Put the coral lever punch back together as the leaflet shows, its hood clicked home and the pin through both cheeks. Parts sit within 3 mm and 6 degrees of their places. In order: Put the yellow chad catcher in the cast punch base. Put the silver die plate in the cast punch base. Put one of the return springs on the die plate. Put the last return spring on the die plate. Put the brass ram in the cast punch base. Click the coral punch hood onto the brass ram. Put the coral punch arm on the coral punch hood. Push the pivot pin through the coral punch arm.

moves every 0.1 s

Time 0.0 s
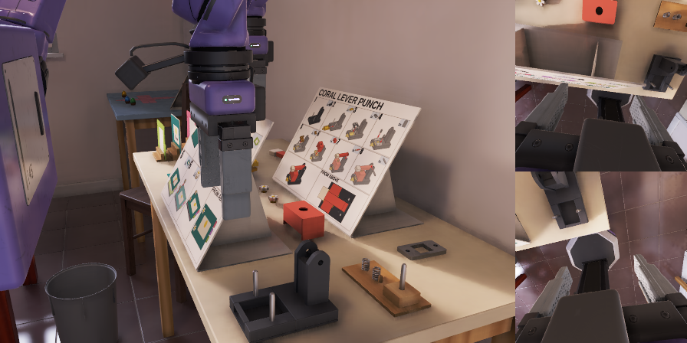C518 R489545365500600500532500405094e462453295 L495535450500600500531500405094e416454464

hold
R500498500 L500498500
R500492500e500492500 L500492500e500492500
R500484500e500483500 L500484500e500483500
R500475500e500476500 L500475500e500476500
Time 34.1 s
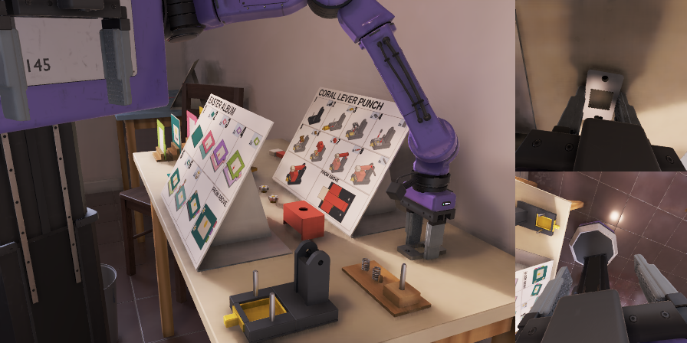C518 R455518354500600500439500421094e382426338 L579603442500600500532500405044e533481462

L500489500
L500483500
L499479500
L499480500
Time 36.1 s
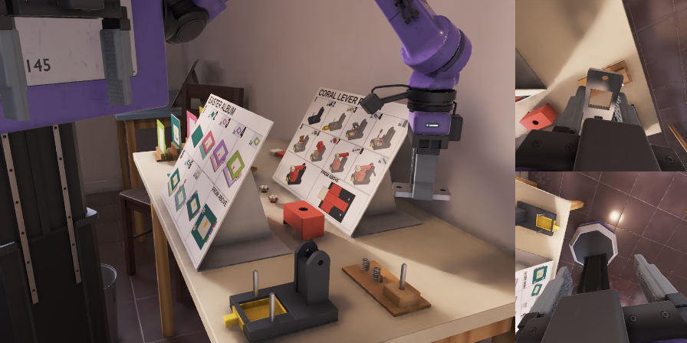C518 R455518354500600500439500421094e382426338 L562562410500600500470500405044e522450458

L449497448500533500500e491494477
L442499455499533500500
L437500463499533500500
L432501472500532500500
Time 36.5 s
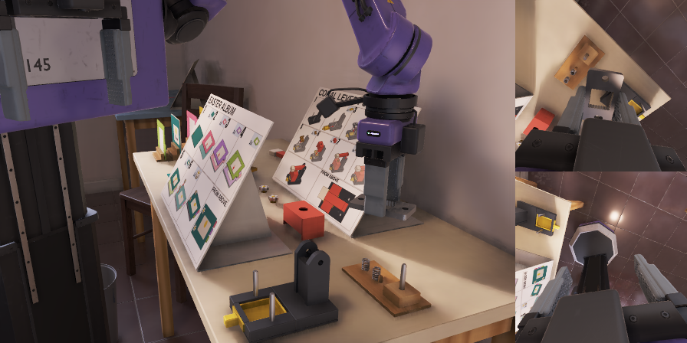C518 R455518354500600500439500421094e382425338 L541561395501600500434500425044e517447450

L430503480500531500500
L428508487500529501500e484491482
L430514492500527501500e485495479
L436527496500523501500e486504470
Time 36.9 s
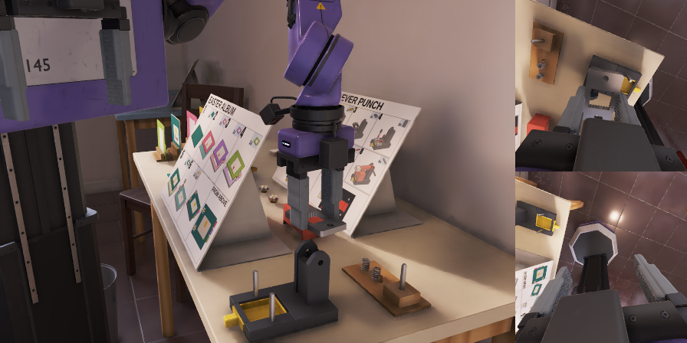C518 R455518354500600500439500421094e382426338 L516565391501600500412501452044e511443443

L444539498500520501500e486512461
L458546499500513501500e487520457
L471546500e487523459
L484538500e490522468
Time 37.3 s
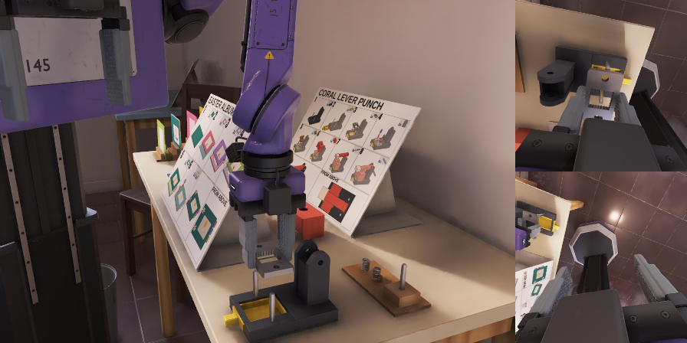C518 R455518354500600500439500421094e382426338 L502581390500600500406500466044e506449428

L493528500e494518478
L498515500e497510488
Le499504495
hold
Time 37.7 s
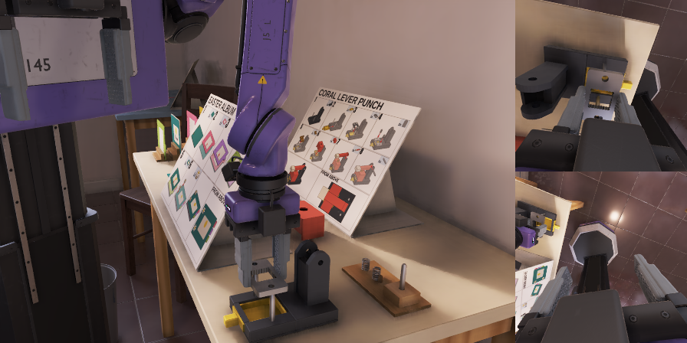C518 R455518354500600500439500421094e382426338 L501586390500600500406500466044e504454422

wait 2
L500501499
L501503499500499499500
L501504499
L500505500
